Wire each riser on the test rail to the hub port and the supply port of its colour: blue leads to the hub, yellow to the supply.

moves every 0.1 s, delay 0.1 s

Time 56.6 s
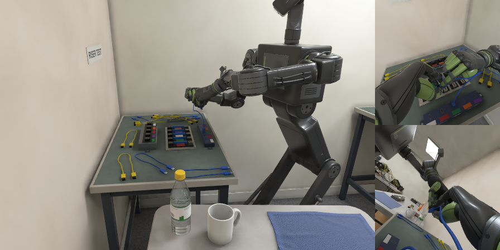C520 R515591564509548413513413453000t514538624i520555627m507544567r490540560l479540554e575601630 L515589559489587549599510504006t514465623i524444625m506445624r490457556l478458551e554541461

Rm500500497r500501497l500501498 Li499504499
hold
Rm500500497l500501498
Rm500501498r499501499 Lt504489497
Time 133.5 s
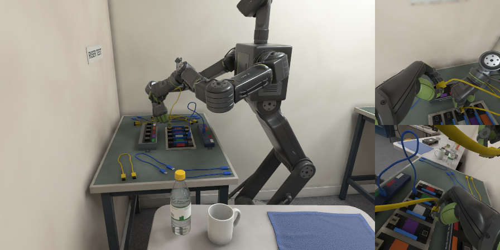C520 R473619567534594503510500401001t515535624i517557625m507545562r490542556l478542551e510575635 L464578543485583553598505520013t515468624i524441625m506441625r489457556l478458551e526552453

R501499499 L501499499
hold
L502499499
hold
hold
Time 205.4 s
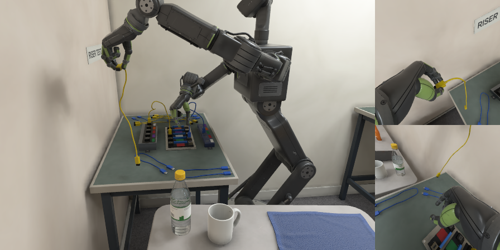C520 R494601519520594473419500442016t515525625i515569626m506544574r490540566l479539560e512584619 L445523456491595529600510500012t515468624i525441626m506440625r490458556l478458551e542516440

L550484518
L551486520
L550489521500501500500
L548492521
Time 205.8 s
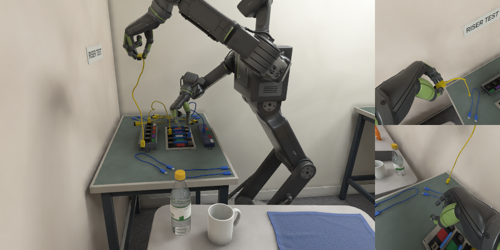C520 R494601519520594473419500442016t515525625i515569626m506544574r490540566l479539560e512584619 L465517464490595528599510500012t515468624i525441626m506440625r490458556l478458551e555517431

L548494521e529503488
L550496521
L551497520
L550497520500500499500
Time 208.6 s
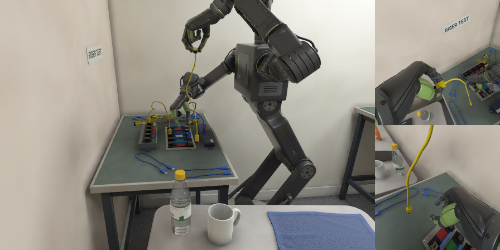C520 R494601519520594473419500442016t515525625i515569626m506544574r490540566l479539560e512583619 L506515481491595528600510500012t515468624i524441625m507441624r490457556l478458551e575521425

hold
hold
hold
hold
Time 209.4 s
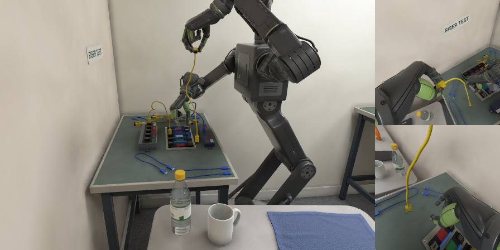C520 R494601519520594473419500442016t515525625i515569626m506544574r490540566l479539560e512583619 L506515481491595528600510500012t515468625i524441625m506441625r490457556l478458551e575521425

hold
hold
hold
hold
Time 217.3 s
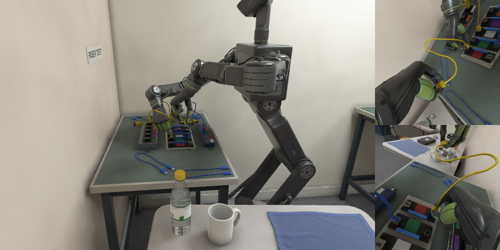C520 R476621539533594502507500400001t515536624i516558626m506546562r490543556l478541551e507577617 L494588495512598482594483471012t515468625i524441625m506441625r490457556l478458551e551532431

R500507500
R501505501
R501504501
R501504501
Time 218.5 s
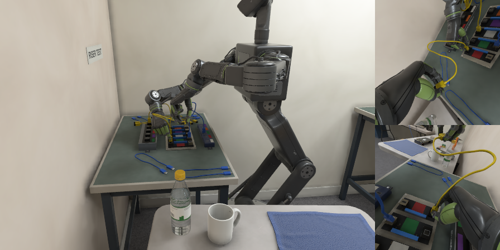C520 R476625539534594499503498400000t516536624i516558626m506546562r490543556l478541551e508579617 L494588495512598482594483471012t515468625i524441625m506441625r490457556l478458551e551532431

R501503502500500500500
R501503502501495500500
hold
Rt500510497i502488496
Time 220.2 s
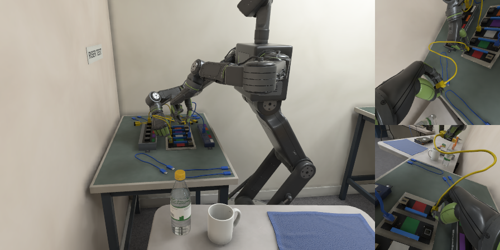C520 R476627539534594500505498400000t516538624i517558625m506545563r490543556l478541551e509579616 L494588495512598482594483471012t515468625i524441625m506441625r490457556l478458551e551532431

R502502502
R500498501
R500497501
hold
hold
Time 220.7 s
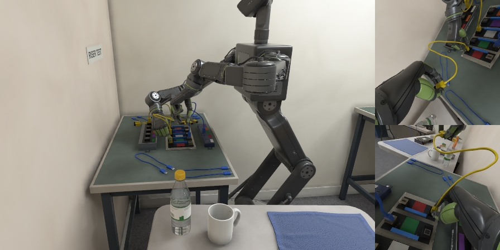C520 R476627539534594501505499400000t515537624i517558625m506545563r490543556l478541551e508579616 L494588495512598482594483471012t515468625i524441625m506441625r490457556l478458551e551532431

R501498501
R500499501t502520492i503479491
Rt501507498i501492498
Rt500499500i501501500
Rt500497500i501503500
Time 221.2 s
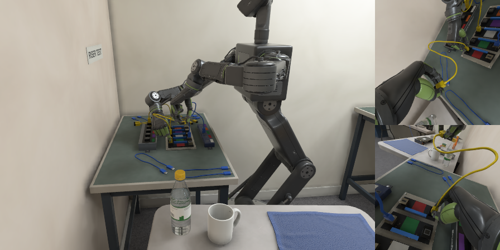C520 R476627539534594501505499400001t515536624i517559626m506545563r490543556l478541551e508579616 L494588495512598482594483471012t515468625i524441625m506441625r490457556l478458551e551532431

R501500501t500495500i500504500
Rt500489500i499510500m500500502r500498504l500499502
Rt500491500i499508500m500499507r500499504l500498505
Ri499504500m500500506r500498507l500499504
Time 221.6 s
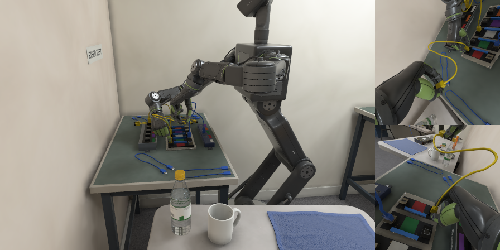C520 R476627539534594501505499400014t515527624i516568626m506544566r490541559l478540554e508579616 L494588495512598482594483471012t515468625i524441625m506441625r490457556l478458551e551532431

Rm500500506
Rm500500505r500499505l500500502
R501498501m500499504r500500502
R501492501m500500502r500500502
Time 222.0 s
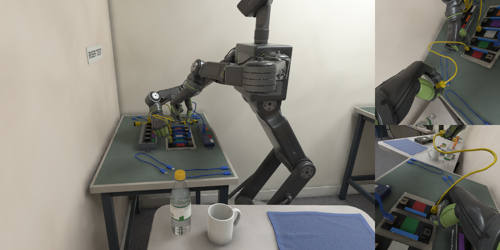C520 R476627539534594501505499400016t515525624i516569626m506543573r490540565l478540557e508579616 L494588495512598482594483471012t515468625i524441625m506441625r490457556l478458551e551532431

R501484501l501500502
R499476501
R497470501
R495463502l500500501
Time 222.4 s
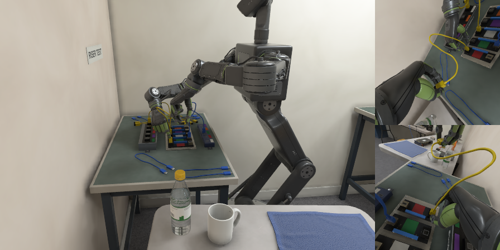C520 R475618539534594500505499400016t515525624i516569626m507544574r490540566l479540559e506576617 L494588495512598482594483471012t515468625i524441625m506441625r490457556l478458551e551532431

R494458504500499500500e489480503
R493454507e489477505
R494454512
R495456515
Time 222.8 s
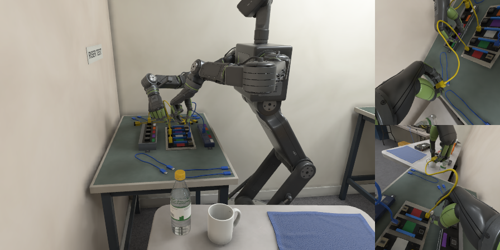C520 R472600542534594501505499400016t515525624i516569626m507544574r490540566l479540559e502567619 L494588495512598482594483471012t515468625i524441625m506441625r490457556l478458551e551532431

R496461515498500500500 L501497501500499500500
R496472510492501500500 L499485502504496500500
R496483505485502500500 L496470505508492500500
R495487502478504500500 L490460512512489499500
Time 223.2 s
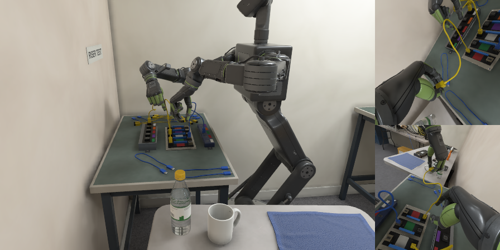C520 R469588545534594490504488401016t515525624i516569626m507544574r490540566l479540559e502565624 L493582496513599489596485476012t515468625i524441625m506441625r490457556l478458551e552530431

R494485501473505500500 L483458520515487499500
R493485500470505500500 L477463527516486499500
R493486499469505500500 L472472533515486499500
R494487496469505500500e516526498 L469485537516486499500
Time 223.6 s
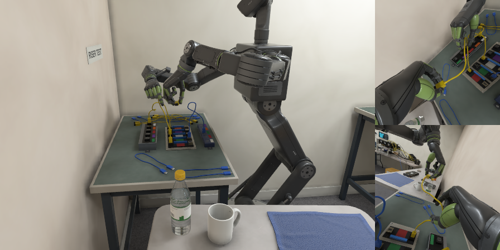C520 R466581543532580450497448415016t515525624i516569626m507544574r490540566l479540559e508576628 L484567507514598514599487492012t515468625i524441625m506441625r490457556l478458551e544526436

R494488495470505500500 L469499537516486500500
R495490493471505500500 L475515529514487500500
R497492492474505500500 L483525520512489500500
R499495492479504500500 L492526510510491500500
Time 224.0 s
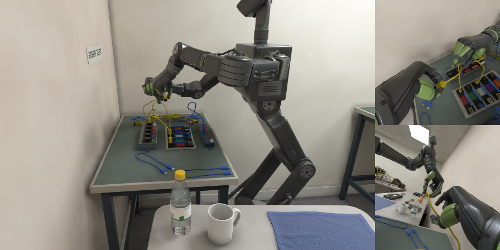C520 R464576538527552419492417444016t515525624i516569626m507544574r490540566l479540559e515587623 L472572521510593536599486508012t515468625i524441625m506441625r490457556l478458551e535531442

R500497492485502500500 L498520503507494500500
R502499489492501500500 L501511500504497500500
R502500487
R502500491 L501500501
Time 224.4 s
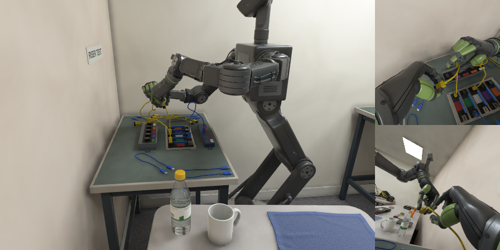C520 R464575533525540412491410457016t515525624i516569626m507544574r490540566l479540559e517590616 L471577522508590543598485513012t515468625i524441625m506440625r490457556l478458551e536535441

hold
R501499500
hold
R502499501
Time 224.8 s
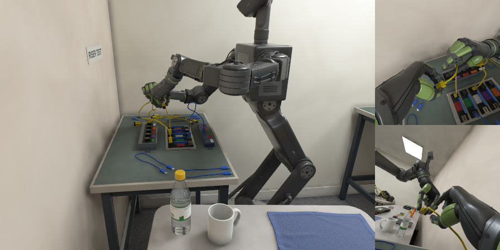C520 R464575532525540412491410457016t515525624i516569626m507544574r490540566l479540559e517590616 L471578522508590543598485513012t515468625i524441625m506440625r490457556l478458551e536535441

hold
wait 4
L501499500
hold
hold
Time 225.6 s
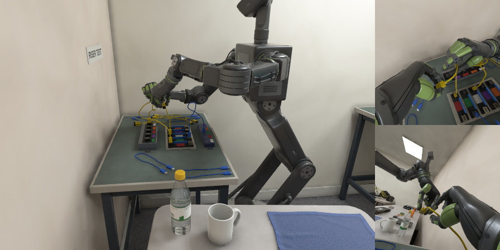C520 R464575532525540412491410457016t515525624i516569626m507544574r490540566l479540559e517590616 L471578522508590543598485513012t515468625i524441625m506441625r490457556l478458551e536535441

L501499501
hold
R504501497500500501500
R510505492500500502500
R514507488501501502500
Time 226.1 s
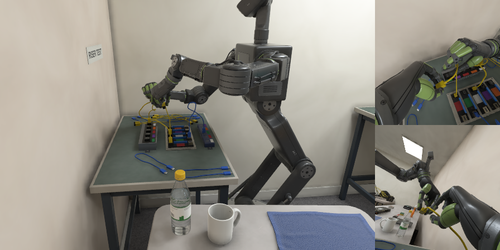C520 R465576531525540412492410457016t515525624i516569626m507544574r490540566l479540559e518591615 L471578522508590543598485513012t515468625i524441625m506441625r490457556l478458551e536535441

R515506489501501502500
R513504491
R510503494
R507501497
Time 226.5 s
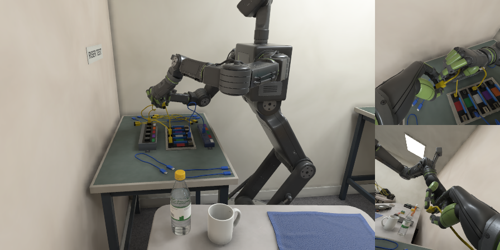C520 R470579527523542412494410456016t515525624i516569626m507544574r490540566l479540559e522594615 L471578522508590543598485513012t515468625i524441625m506441625r490457556l478458551e536535441

R504500500
hold
R501499501
Rt500505500i500494500
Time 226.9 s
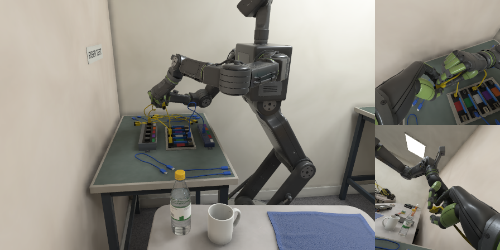C520 R471579526523542412494410456016t515525624i516569626m507544574r490540566l479540559e522595615 L471578522508590543598485513012t515468625i524441625m506441625r490457556l478458551e536535441

hold
Rt500505500i500493500
Rt500504500i500493500
Rt499504500i500493500
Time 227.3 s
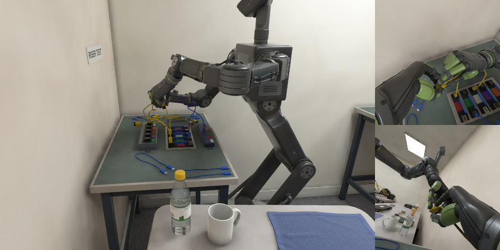C520 R471579526523542412494411456008t515530624i516562626m507544574r490540566l479540559e522595615 L471578522508590543598485513012t515468625i524441625m506441625r490457556l478458551e536535441

Rt499504500i500497499
Rt500504500i500499499
Rt500505500
Rt500505500
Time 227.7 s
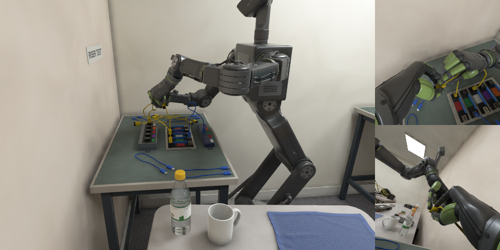C520 R471579526523542412494410456002t515535625i515560626m506544574r490540566l479540559e522595614 L471578522508590543598485513012t515468625i524441625m506441625r490457556l478458551e536535441

Rt501503499i501494499
Rt501507497i502489497m500500498r500500498l500500499
Rt501512496i502485495m500500497r500500497l500500497
Ri502485495m500500497l501500497
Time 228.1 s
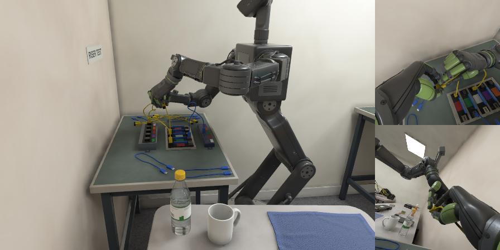C520 R471579526523542412494410456000t515536624i516559626m507544572r490540564l478540558e522595614 L471578522508590543598485513012t515468625i524441625m506441625r490457556l478458551e536535441

Rm500500497r500500497
Rm500500497r500500497l501501498
Rm500500497l500500498
Rm500500497r500500497l500500498
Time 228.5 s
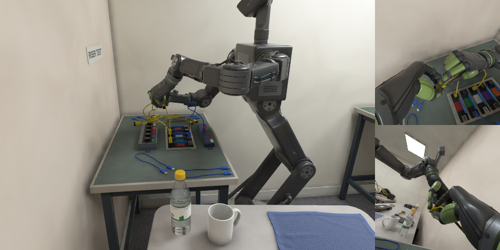C520 R471579526523542412494410456000t515536624i516558626m507544569r491540561l479540555e522595614 L471578522508590543598485513012t515468625i524441625m506441625r490457556l478458551e536535441

Lt501493498i499504499m500503499
Rm500500497r500501497l500501498 Lt500499500i500501500m500501500
Lt500502500i500498500m500498500
Rm500500497l500501498 Lt500504500i500496500m500496500
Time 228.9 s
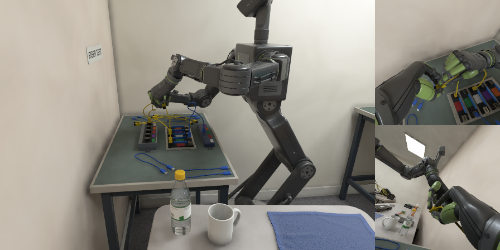C520 R471579526523542412494410456000t515536624i516558626m507544565r491541558l479541553e522595614 L471578522508590543598485513015t515470625i524440626m507440625r490457556l478458551e536535441

Rr499501499 Lt500507500i500491500m500492500r500501502l500501501
Lt500505500r500502506l501503503
Lt500502500i500496500r500501504l501503505
Rm500501499r500501499l500501499 Lr500503504
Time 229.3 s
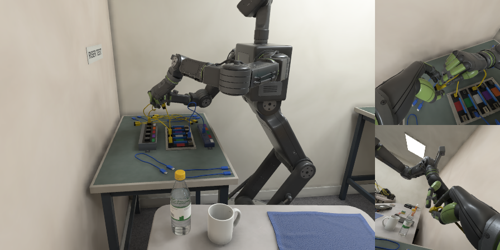C520 R471579526523542412494411456000t515536625i516558626m507544563r490542557l478541552e522595615 L471578522508590543598485513029t514475625i524432626m507432625r490459560l478461554e536535441

Lr500502504l500500505
hold
L501495499
L500487496r500499502l501500501
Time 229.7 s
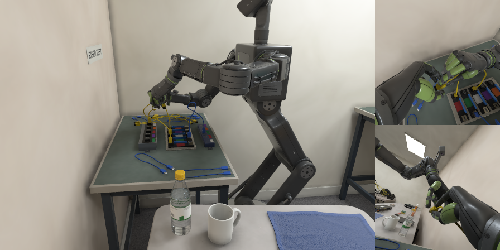C520 R471579526523542412494410456001t515536625i516558626m507545563r490542556l478542551e522595615 L471577521508590543598485513029t514475625i524432626m507432625r490461564l478461559e536535441

L499479492l501500501e505488496
L499474489
R497498506504499502500e492492508 L499477491
R490497516512498504500 L500488496r500500501
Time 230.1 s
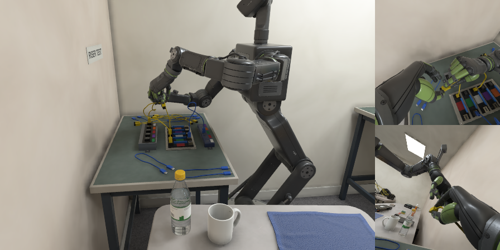C520 R471579527523544413495411454001t515536625i516558626m507545563r490542556l478542551e521594616 L470568517508590543598485513029t514475625i524432626m507432625r490460565l479461559e538530439

R483501526519496506500
R478508532525495508500
R476515535529496508500
R476519536531497508500
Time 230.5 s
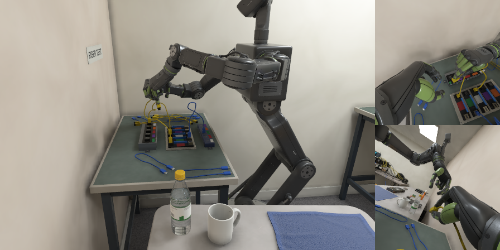C520 R461584540522573435506433426001t515536625i516558626m507545563r490542556l478542551e510580624 L470567517508590543598485513029t514475625i524432626m507432625r490460566l479461560e538530439

R477523534531499508500
R477525533532500508500
R480528529531501507500
R483529524528502505500
